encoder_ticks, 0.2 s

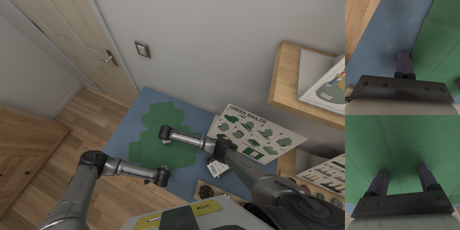R joints 24 11 -67 83 26 -84 -26, 367 1 15, 0 0 -100, -100 5 0, 70. L joints 41 20 -122 111 26 -74 23, 144 57 14, 0 0 -100, 100 -5 0, 0. Torso joints 629. Base. Head -12 69. Camera 215 -11 853, 36 -7 -93, -20 -98 0
2318,2169,1287,2992,2345,1096,1757,70,2513,2277,661,3311,2343,1206,2305,0,629,0,0,2048,1917,2830

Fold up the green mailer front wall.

2306,2171,1283,2977,2335,1117,1761,70,2511,2277,660,3309,2343,1208,2304,0,628,0,0,2048,1916,2830
